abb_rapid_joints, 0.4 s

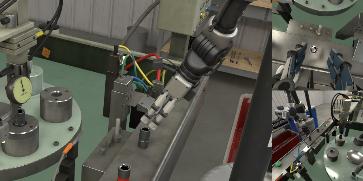R joints 6 18 135 66 22 69, 436 49 110, 31 32 -90, 70 -71 -1, 66. Torso joints 194. Camera -379 555 670, 78 -42 -46, -42 -90 11
MoveAbsJ [5.6,18.2,134.9,65.9,22.2,68.9], vmax, fine, tool0;
g_MoveTo 65.8;
Set_torso [193.9];

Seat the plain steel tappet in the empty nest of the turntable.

MoveAbsJ [3.6,18.3,134.2,65.4,21.2,71.2], vmax, fine, tool0;
